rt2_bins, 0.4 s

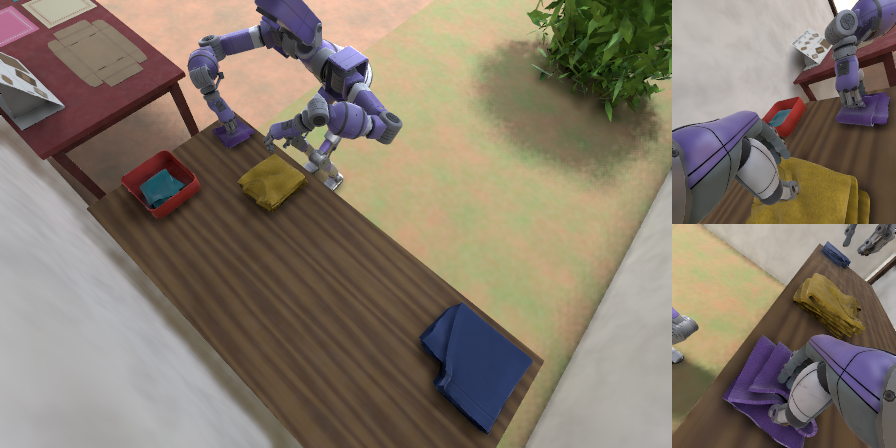R 521 -70 41, 0 -15 -99, 1 99 -15, 32, tips 15 24 125, 21 70 125, 4 70 125, -12 70 122. L 505 258 192, 16 -13 -98, -76 61 -21, 32, tips 15 -24 124, 21 -70 125, 4 -71 125, -12 -71 122. Base. Camera 977 944 1196, -35 -28 -89, -70 71 6

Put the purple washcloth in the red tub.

0 128 110 135 124 128 128 172 128 128 128 128 128 128 128 128 128 128 128 128 128 128 128 128 128 128 171 128 128 128 128 128 128 128 128 128 128 128 128 128 128 128
